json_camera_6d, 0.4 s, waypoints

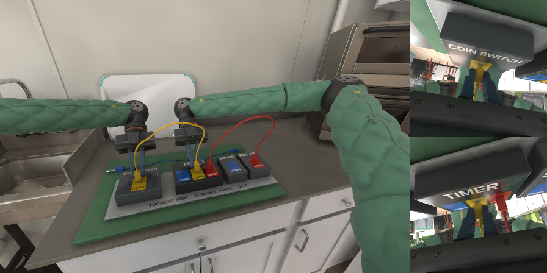R -30 85 511, 20 90 -39, 96 -11 24, 15. L -198 105 467, 21 90 -39, 96 -12 24, 15. Camera 388, 0 -90 -44
{"right": {"position": [-0.030, 0.085, 0.511], "rotation": [-0.173, 0.425, 0.888, 0.964, -0.114, 0.242], "gripper": 0.015}, "left": {"position": [-0.198, 0.105, 0.467], "rotation": [-0.173, 0.423, 0.889, 0.963, -0.119, 0.244], "gripper": 0.015}}

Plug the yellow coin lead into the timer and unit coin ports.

{"right": {"position": [-0.029, 0.096, 0.515], "rotation": [-0.174, 0.426, 0.888, 0.964, -0.113, 0.243], "gripper": 0.000}, "left": {"position": [-0.197, 0.116, 0.473], "rotation": [-0.174, 0.421, 0.890, 0.962, -0.118, 0.245], "gripper": 0.000}}
